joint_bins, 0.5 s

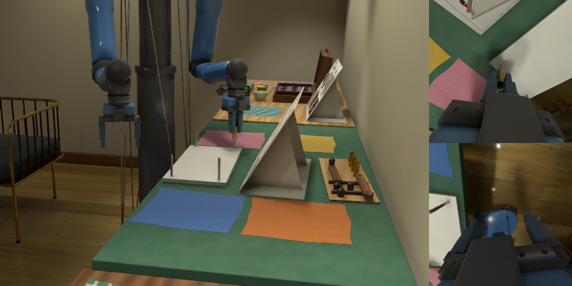R joints -9 16 89 0 -105 9, 527 -142 917, 0 0 -100, 0 -100 0, 94. L joints 16 -24 126 0 -102 5, 275 272 892, 0 0 -100, 36 -93 0, 17. Torso joints 768. Base. Camera 2113 -104 1338, -95 16 -26, 16 99 2

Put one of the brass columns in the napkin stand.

128 128 128 128 128 128 255 129 128 120 128 135 127 1 128 128 128 128
